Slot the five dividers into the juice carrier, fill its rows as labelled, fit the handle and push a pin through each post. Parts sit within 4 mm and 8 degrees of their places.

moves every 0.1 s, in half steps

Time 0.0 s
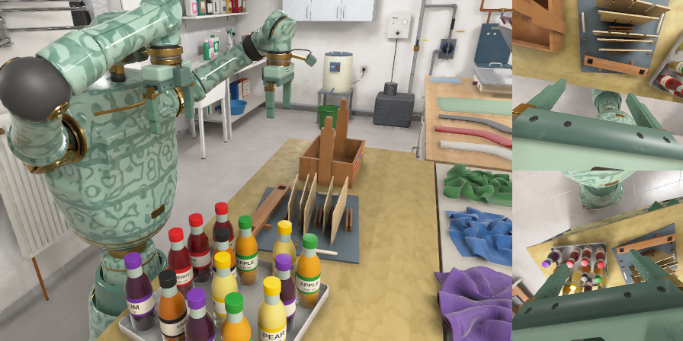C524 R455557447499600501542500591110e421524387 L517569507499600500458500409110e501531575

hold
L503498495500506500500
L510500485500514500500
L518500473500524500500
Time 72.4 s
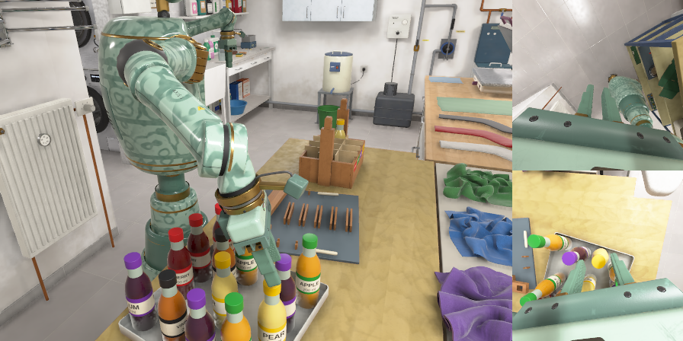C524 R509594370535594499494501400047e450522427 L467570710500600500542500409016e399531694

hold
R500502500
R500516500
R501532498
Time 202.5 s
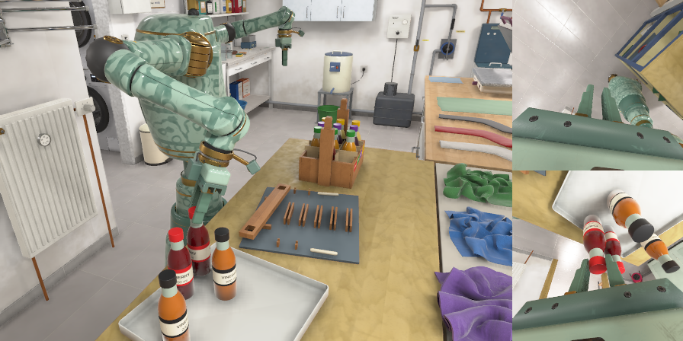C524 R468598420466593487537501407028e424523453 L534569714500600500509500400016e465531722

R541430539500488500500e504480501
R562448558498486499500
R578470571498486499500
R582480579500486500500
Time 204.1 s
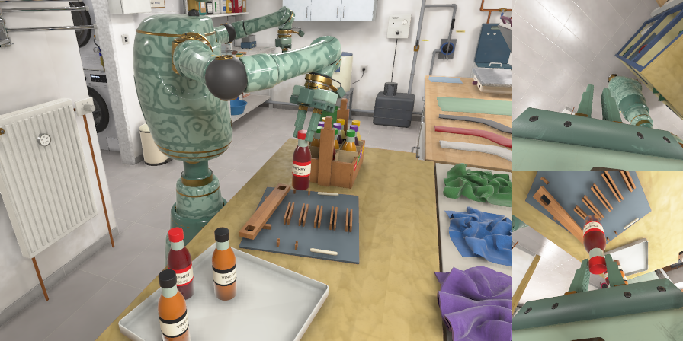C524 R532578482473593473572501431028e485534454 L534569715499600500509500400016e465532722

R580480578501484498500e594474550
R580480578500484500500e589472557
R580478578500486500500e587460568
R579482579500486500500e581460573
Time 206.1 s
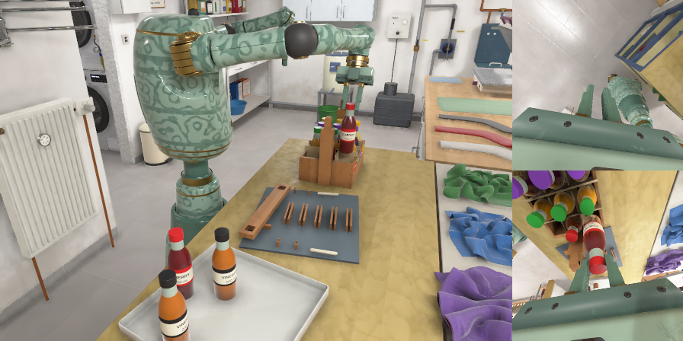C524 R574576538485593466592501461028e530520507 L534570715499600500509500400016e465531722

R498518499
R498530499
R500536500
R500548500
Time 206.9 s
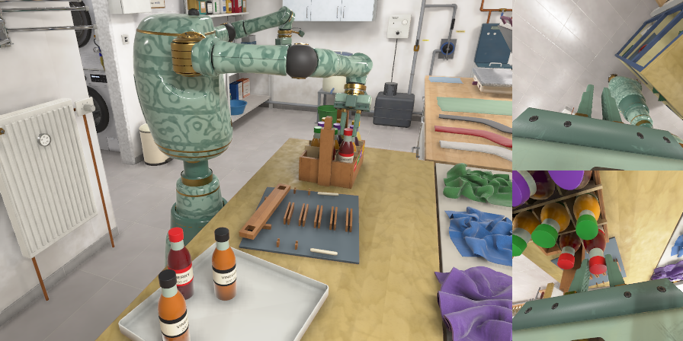C524 R574598538485593467592501460028e530534508 L534570715499600500509500400016e465531722

R498542499
R497520501
R499506502
hold
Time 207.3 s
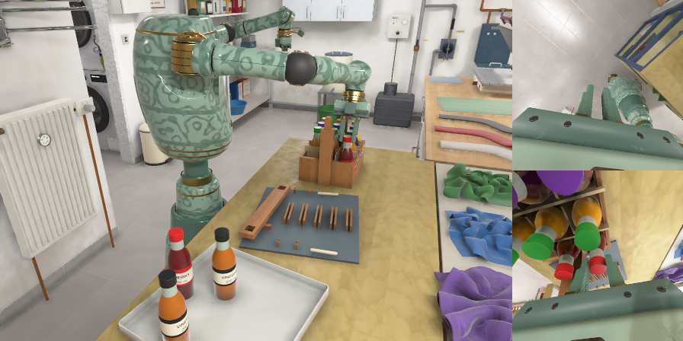C524 R574603538485593466592500460029e530538508 L534570715500600500509500400016e465531722

hold
hold
R500498500500500500500
hold
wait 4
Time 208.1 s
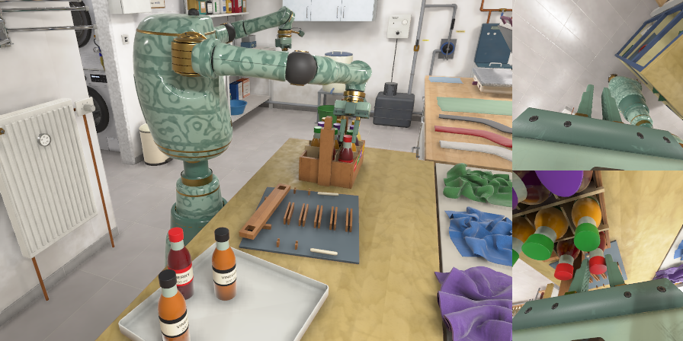C524 R574603538485593466592501460028e530538509 L534570715499600500509500400016e465531722

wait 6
R498500499500500500512
hold
hold
R500498500
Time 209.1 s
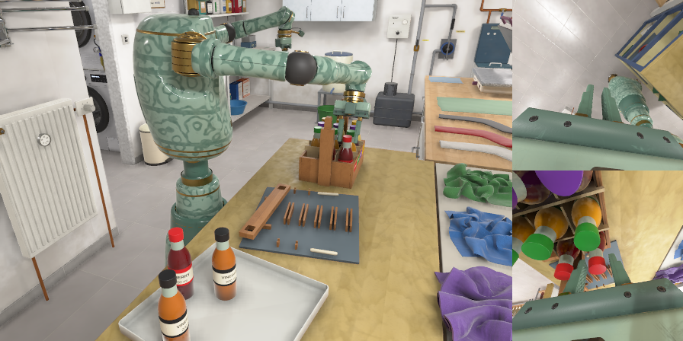C524 R574604538485593466592501460040e530538508 L534570715499600500509500400016e465531722

R500496500
R499478502
R497456498
R494428484501506498500
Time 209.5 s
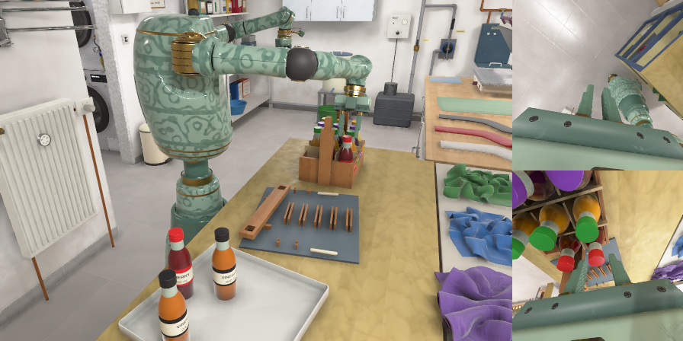C524 R574599538485593466592500460040e530535508 L534570715499600500509500400016e465531722

R490414465500512500500
R484430434500516500500
R477462408500516500500
R462488395502516501500
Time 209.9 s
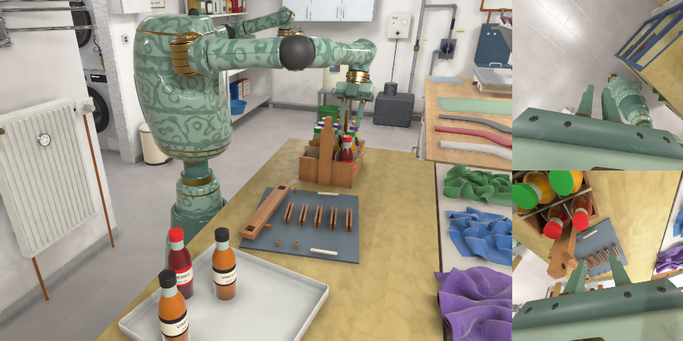C524 R570586523482593468587500450040e527526496 L534570715499600500509500400016e465531722

R447498400502516501507
R431504408499514502500e444508407
R421506413499514502500
R417506418499514502500
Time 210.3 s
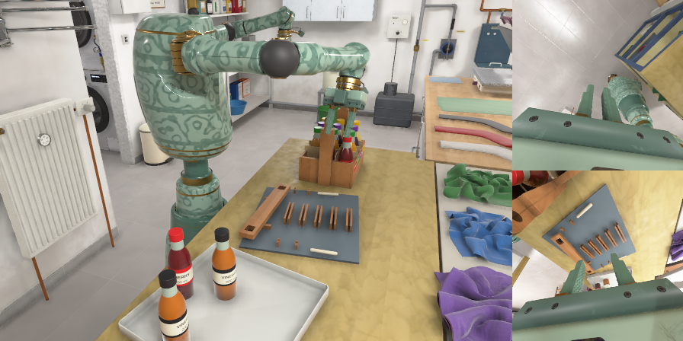C524 R556586504478593471581500442047e515527476 L534570715499600500509500400016e464531722

R417508418500514500500
R418506417500514500500
R418506417499514502500
R417506418499514502500
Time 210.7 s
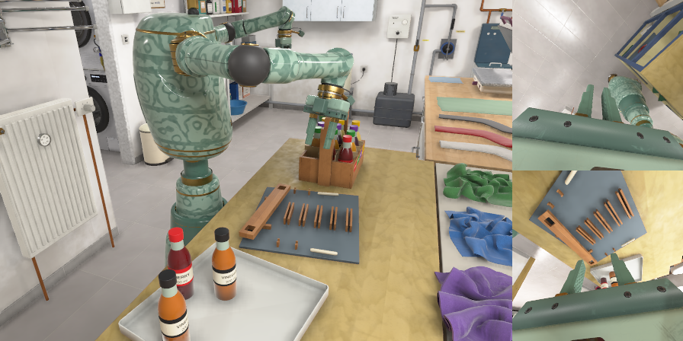C524 R539588487476593473575500434047e497528460 L534570715499600500509500400016e464531722

R417506418499514502500
R418506417499514502500
R418506417499514502500
R416506417500514500500
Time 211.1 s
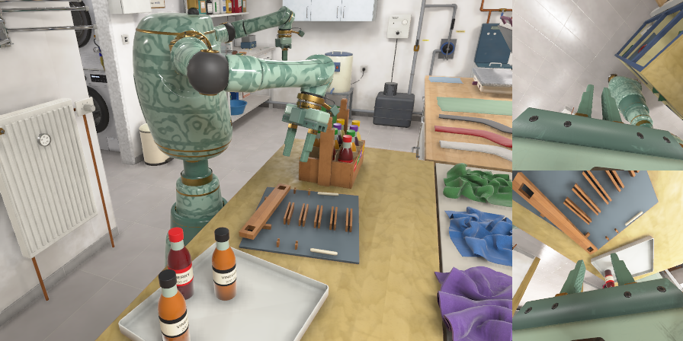C524 R525589472473593475569500428047e477530450 L534570715500600500509500400016e464531722

R416506417500514500500
R417506418499514502500
R418506417499514502500
R418506417499514502500
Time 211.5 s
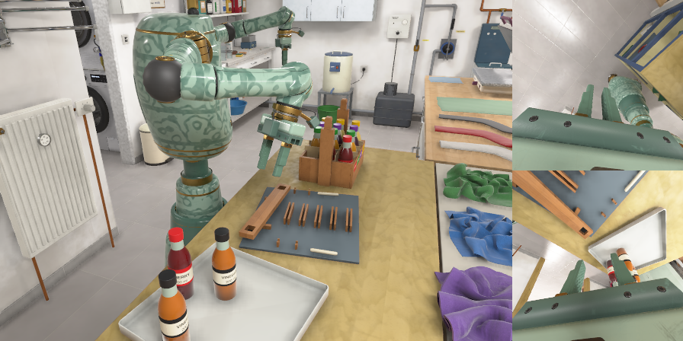C524 R506591453471593478560500420047e454533447 L534570715500600500509500400016e464531722

R418506417499514502500e412490506 Le499500502
R418506417499514502500e416474511
R418504417499514502500e423468514
R419502420497514501500
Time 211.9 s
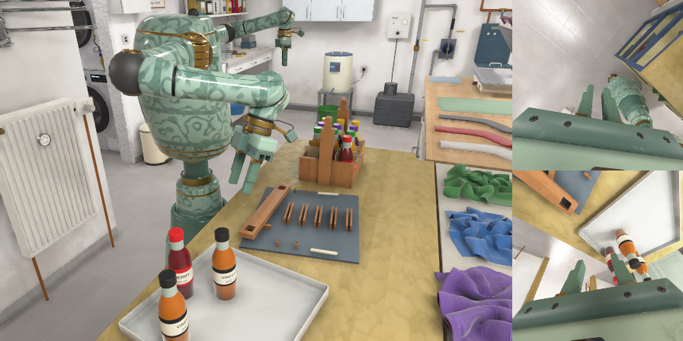C524 R489592436468593481552501414047e437529449 L534569715500600500509500400016e464531722

R419504420498512499500
R417506418500512500500
R419506420499514502500e458500516
R421506421499514502500e464504514
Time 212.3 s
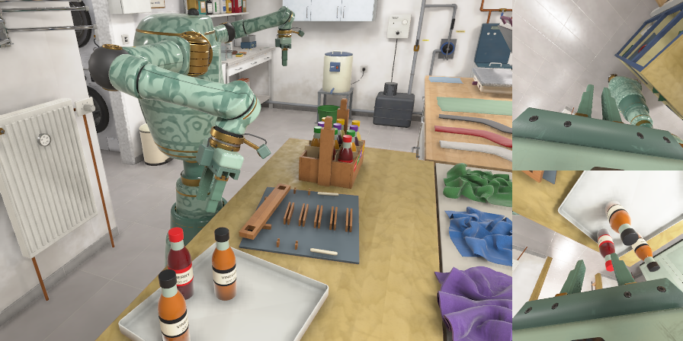C524 R472593419467593484543500410047e425527453 L534570715500600500509500400016e464531722

R422506422500512500500e469504513
R435504435500510500500e483502508
R453502455499508502500e493504503
R477500477e496500502
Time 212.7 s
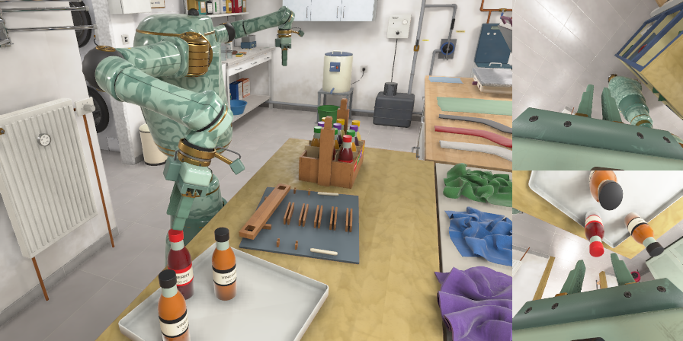C524 R460594407466593487537501407047e421528455 L534569715500600500509500400016e465531722

hold
hold
hold
R501518498
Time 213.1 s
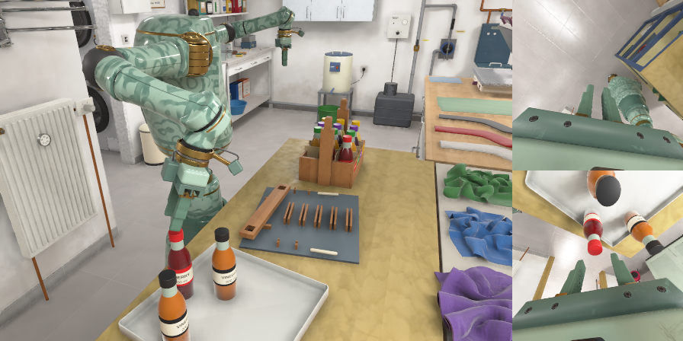C524 R460594406466593486537500407047e421528455 L534570715500600500509500400016e465531722

R503536499
R502544501
R500542500
R500532500
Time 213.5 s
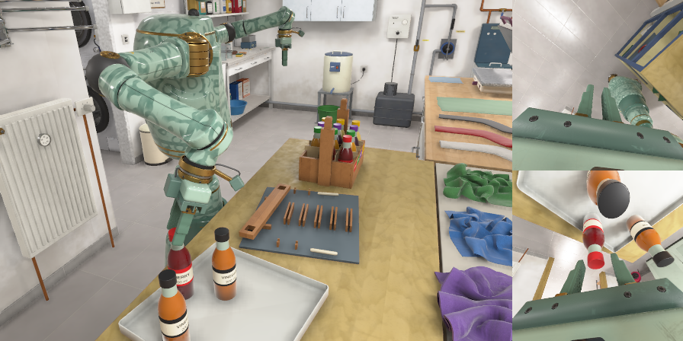C524 R460603406465593487537500407047e422531454 L534570715500600500509500400016e465531722

R500518500e500514500
R499508502
hold
hold
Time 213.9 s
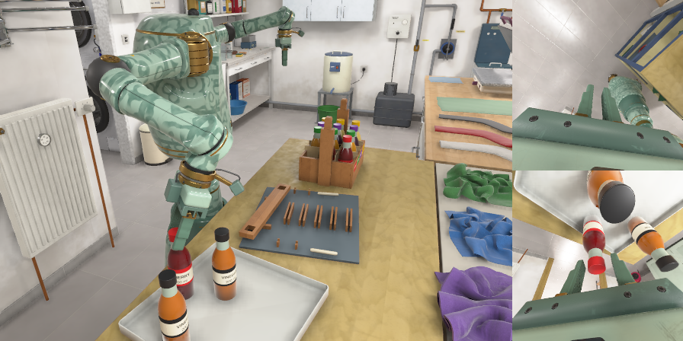C524 R460605406465593486537500407047e422533454 L534570715500600500509500400016e464531722

R500498500500500500460
R500498500500500500460
R500500500500500500460
hold
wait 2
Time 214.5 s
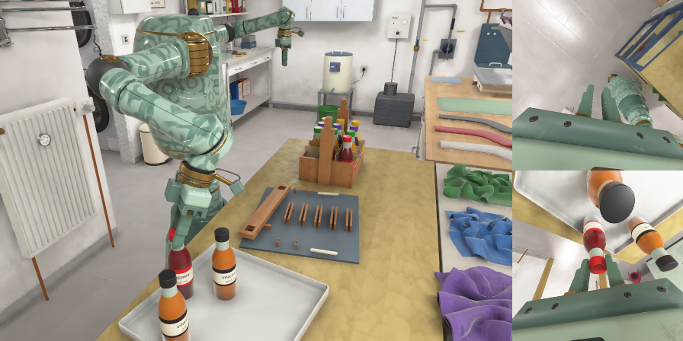C524 R460605406465593486537500407028e422533454 L534570715500600500509500400016e465531722

R500476500
R501450503
R507422514500494500500e486466507
R517410533498488499500e481464511
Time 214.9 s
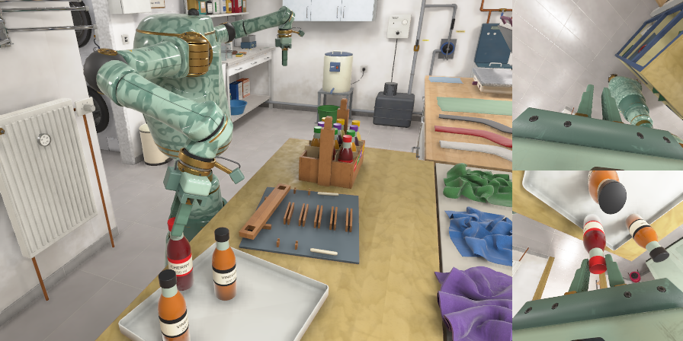C524 R461596407466593486538501408029e421528455 L534569714500600500509500400016e465531722

R534432561498486499500
R546466583500486500500
R554490596500486500500e500494500
R553498600500486500500e512506493
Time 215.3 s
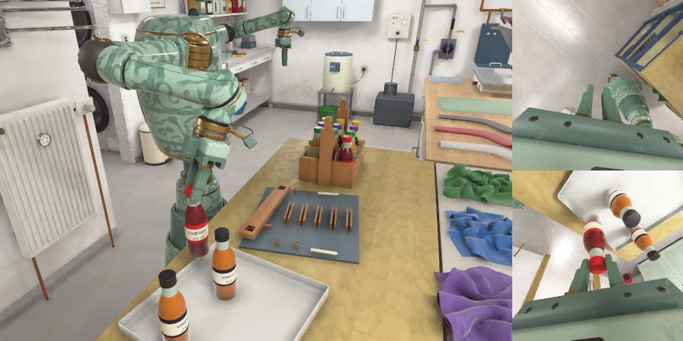C524 R469587423467593482548500412029e419524456 L534570715499600500509500400016e465531722

R554500603501486498500
R555500601503486499500
R555500601502486501500
R555498601500486500500e555512479
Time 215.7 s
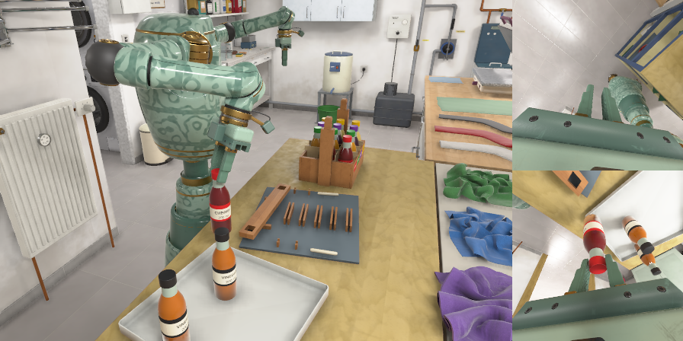C524 R480588443469593479557500418029e425524453 L534570715500600500509500400016e464531722

R555498601501486498500
R555498601501486498500
R555496601500486500500
R557494603500486500500
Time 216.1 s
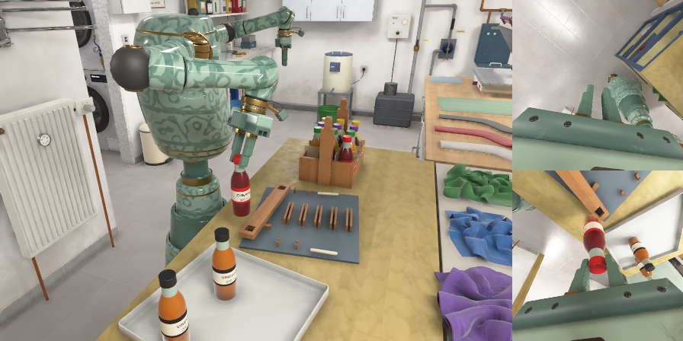C524 R491587464472593476565500424029e440527448 L534569715500600500509500400016e464531722

R559492602502488501500
R559490599503488499500
R560488598501486498500
R562486599500486500500
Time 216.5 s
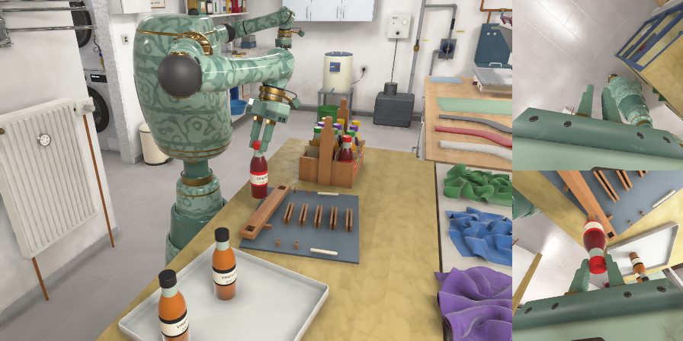C524 R502586484474593474572500430029e465531448 L534570715499600500509500400016e465531722

R563482597500486500500e635514535
R563480597501486498500e629500548
R564478595501486498500e623480558
R562476594500486500500e614468564
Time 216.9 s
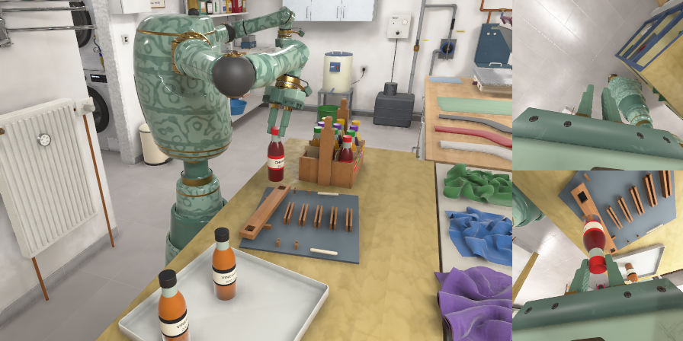C524 R515583504476593471578501438029e492532457 L534570715499600500509500400016e465531722

R564472591500486500500e604458574
R566470592501486498500e594462582
R567470590499486497500
R565470589499486497500
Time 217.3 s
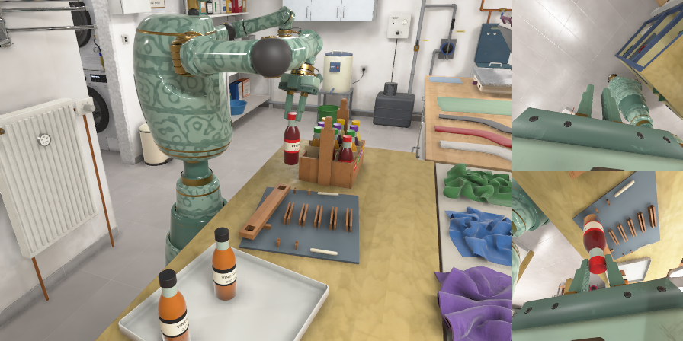C524 R528577523479593469584501446029e512525473 L534570715499600500509500400016e465531722

R565470589500486500500
R565472589500486500500
R565476589501486498500
R561484582499486497500
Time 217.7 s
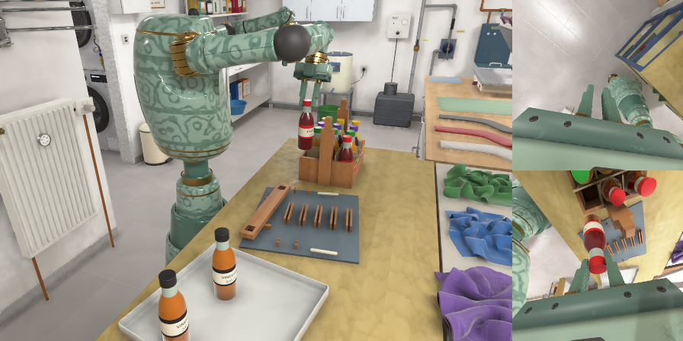C524 R542573541481593467589502454029e524520492 L534570715499600500509500400016e465531722

R542506557499488497500
R521526526501490498500
R507524504
R501508498
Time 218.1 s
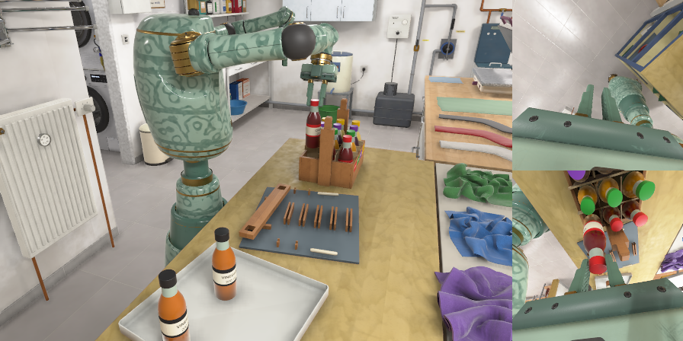C524 R547576549484593466592501460029e528521501 L535570715499600500509500400016e465531722

hold
hold
hold
hold
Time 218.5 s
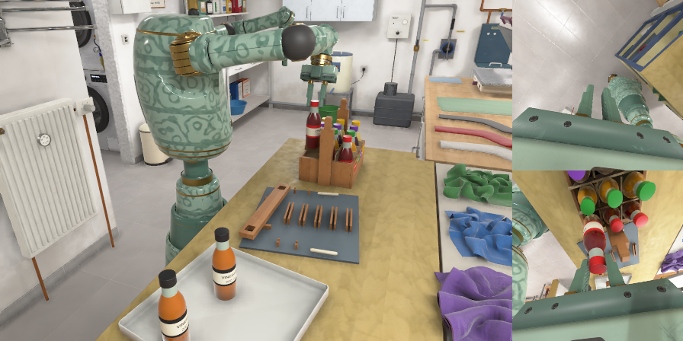C524 R547576549485593466592501460029e528521501 L534570715499600500509500400016e464531722

R498510499
R498524499498500499500
R498534499
R500540500
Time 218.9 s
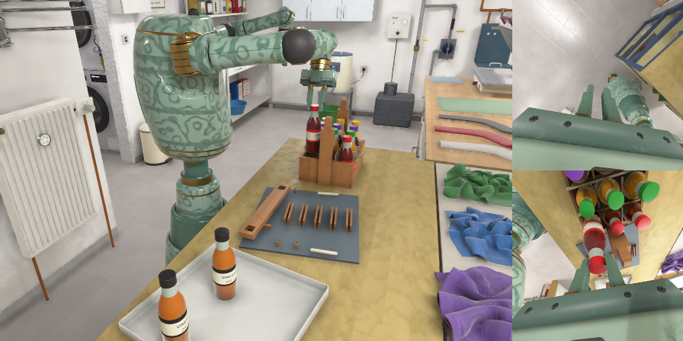C524 R547581549485593466592500460029e528524501 L534570715499600500509500400016e464531722

R500558500e503548502
R497572501
R497578501
R500570500
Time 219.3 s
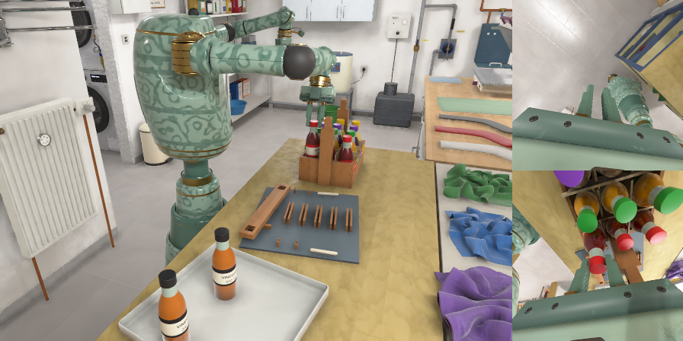C524 R547593549485593466592500460029e529534501 L534570715499600500509500400016e464531722

R498552499
R497530501
R497510501
hold
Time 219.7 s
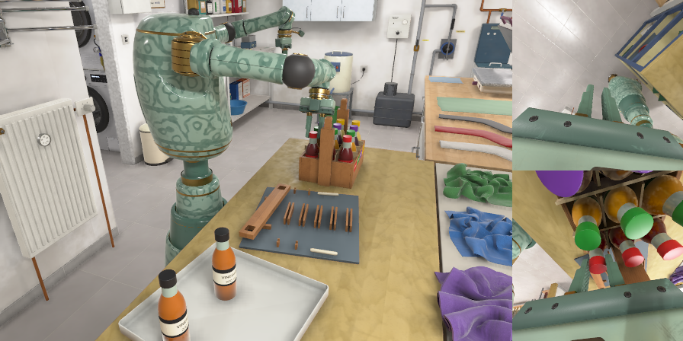C524 R547603549485593466592500460029e528539502 L534570715500600500509500400016e464531722

R498500499
hold
R500496500500500500500
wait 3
R498500499500500500512
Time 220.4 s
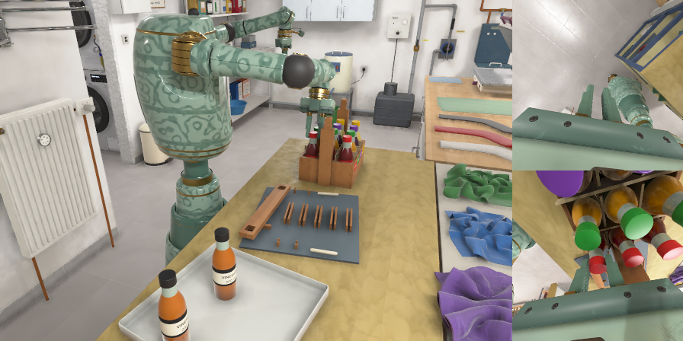C524 R548603549485593466592500460029e528539502 L534570715499600500509500400016e464531722

hold
hold
hold
R500498500
R500482500
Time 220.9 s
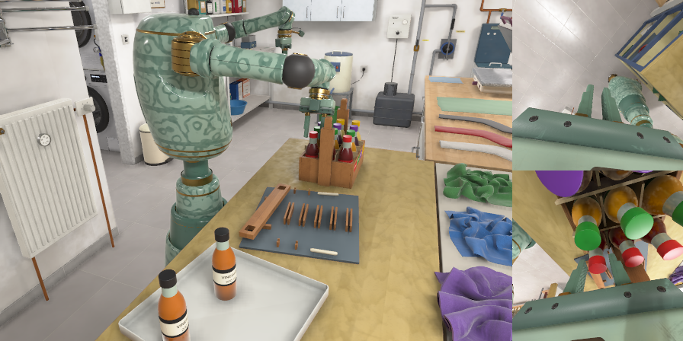C524 R548603549485593466592500460041e528539502 L534570715499600500509500400016e464531722

R497460501
R476448501506500499500
R448450499512500496500
R430476479513500494500
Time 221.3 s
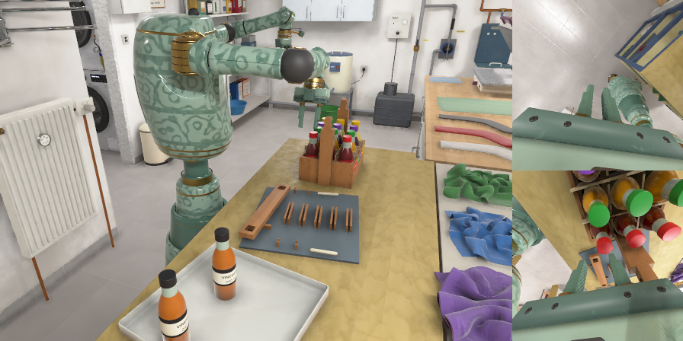C524 R543594549486594469592500461041e527535498 L534570715499600500509500400016e464531722

R427510454513500494500
R437536432515500496500
R450546416515502496523
R458548412512502496500
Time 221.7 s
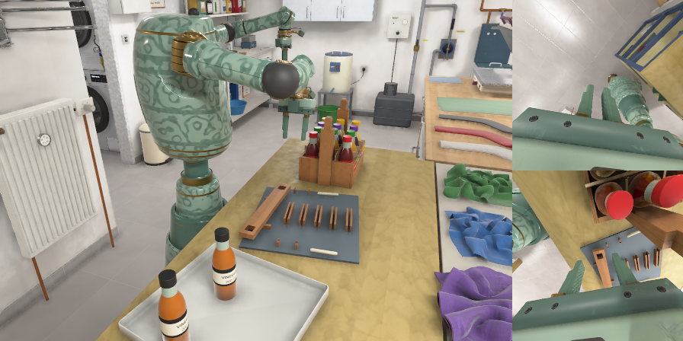C524 R529601534491598480592500460063e516540478 L534570715499600500509500400016e464531722

R458548412512500496500
R458548412512500496500
R459548410512500496500
R461548411511500495500
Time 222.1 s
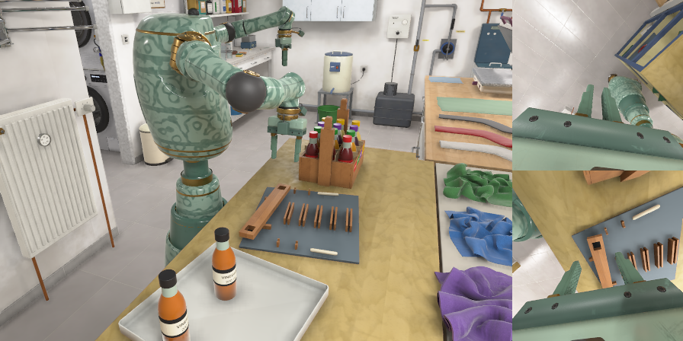C524 R521611516494599489592501460064e495543460 L534570715500600500509500400016e464531722

R461546411512500493500
R459546413513500494500
R460544416512500496500
R467536430509500497500
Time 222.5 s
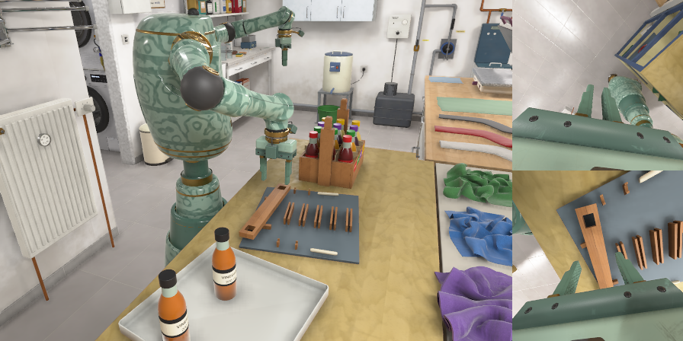C524 R513621498498600498592501460064e472538450 L534570715500600500509500400016e464531722

R477526448507500497500
R487514472504500498500
hold
hold
